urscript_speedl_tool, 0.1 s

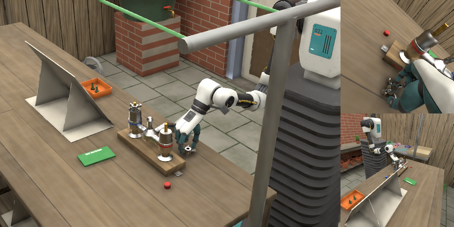R 84 924 1317, 0 100 0, -78 0 -62, 24, tips 15 20 124, 15 74 125, 6 44 74, -10 40 66, -21 39 59. Base. Camera 949, 1 51 86, 100 -2 0

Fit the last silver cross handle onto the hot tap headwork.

speedl(in_tool([0.004, -0.001, 0.016, 0.00, 0.00, 0.00]), a=5)
rq_move(233)
set_thumb([0.000, 0.034, 0.000])
set_index([0.000, -0.034, 0.000])
set_middle([0.000, 0.000, 0.000])
set_ring([0.000, 0.000, 0.000])
set_little([0.000, 0.000, 0.000])
set_base([0.000, 0.000, 0.00])
